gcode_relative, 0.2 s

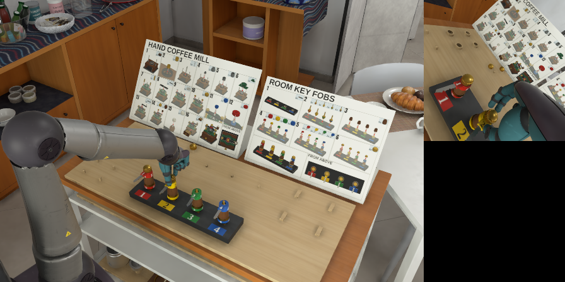R 459 115 947, -1 -1 -100, 79 61 -2, 29, tips 15 24 124, 24 69 125, 6 69 125, -10 41 66, -21 39 60. Base. Camera -104 -610 1783, 56 55 -61, 69 -72 -1

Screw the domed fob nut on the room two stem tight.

G91 G1 X0.0 Y-0.4 Z0.2 A-0.2 B0.0 C17.5 S30.0
